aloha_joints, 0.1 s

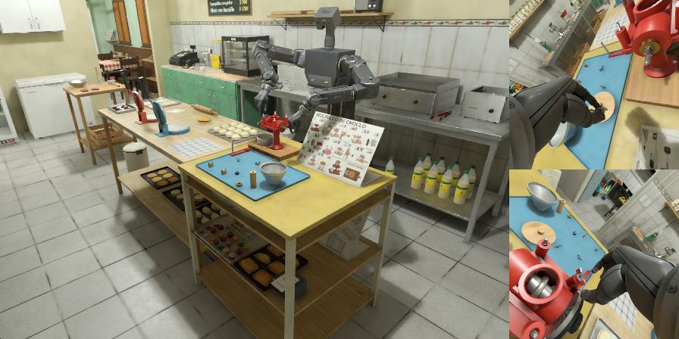R joints 109 21 -123 101 62 -50 84, 564 -31 251, 0 0 -100, 98 19 0, 22, tips 12 15 104, 13 64 105, 6 37 62, -8 34 55, -18 32 50. L joints 67 58 -77 93 81 -47 -6, 570 243 191, -1 0 -100, -78 63 1, 3, tips 14 -28 105, 15 -49 106, 5 -38 52, -9 -36 47, -18 -35 43. Torso joints 895. Base. Camera 1752 1483 765, -54 -73 -42, -80 60 -3
[1.166, 1.004, -1.343, 1.623, 1.412, -0.826, -0.103, 0.03, 0.014, -0.028, 0.105, 0.015, -0.049, 0.106, 0.005, -0.038, 0.052, -0.009, -0.036, 0.047, -0.018, -0.035, 0.043, 1.910, 0.375, -2.150, 1.761, 1.080, -0.870, 1.469, 0.28, 0.012, 0.015, 0.104, 0.013, 0.064, 0.105, 0.006, 0.037, 0.062, -0.008, 0.034, 0.055, -0.018, 0.032, 0.050, 0.895, 0.000, 0.000, 0.000]

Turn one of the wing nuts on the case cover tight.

[1.167, 1.004, -1.343, 1.623, 1.412, -0.826, -0.102, 0.00, 0.016, -0.043, 0.100, 0.016, -0.033, 0.099, 0.005, -0.038, 0.052, -0.009, -0.036, 0.047, -0.018, -0.035, 0.043, 1.913, 0.441, -2.167, 1.772, 1.115, -0.716, 1.230, 0.27, 0.012, 0.015, 0.104, 0.012, 0.064, 0.105, 0.005, 0.037, 0.062, -0.008, 0.034, 0.055, -0.017, 0.032, 0.050, 0.895, 0.000, 0.000, 0.000]
